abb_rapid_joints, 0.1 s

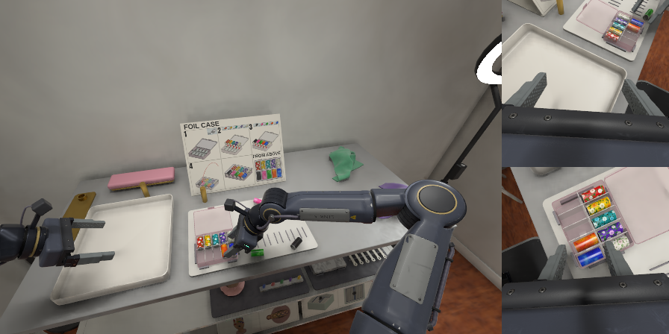R joints 40 50 70 116 119 -44 -10, 437 -45 827, 18 52 -84, 94 -33 -1, 54. L joints 30 17 2 97 35 65 68, 472 283 915, 32 -69 -64, -91 -42 0, 110. Torso joints 388. Base. Camera 57 -20 1415, 77 -18 -61, -23 -97 0
T_ROB_R: MoveAbsJ [39.8,50.2,70.3,115.6,118.6,-44.3,-10.4], vmax, fine, tool0;
T_ROB_R: g_MoveTo 54.0;
T_ROB_L: MoveAbsJ [30.0,17.0,2.2,97.4,35.5,64.6,68.2], vmax, fine, tool0;
T_ROB_L: g_MoveTo 110.0;
Set_torso [387.9];
Set_base [0.0,0.0,0.0];

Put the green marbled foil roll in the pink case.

T_ROB_R: MoveAbsJ [38.2,39.4,64.9,122.5,110.6,-35.2,16.0], vmax, fine, tool0;
T_ROB_R: g_MoveTo 56.5;
T_ROB_L: MoveAbsJ [30.0,17.1,2.2,97.4,35.5,64.5,68.2], vmax, fine, tool0;
Set_base [0.2,0.2,0.0];
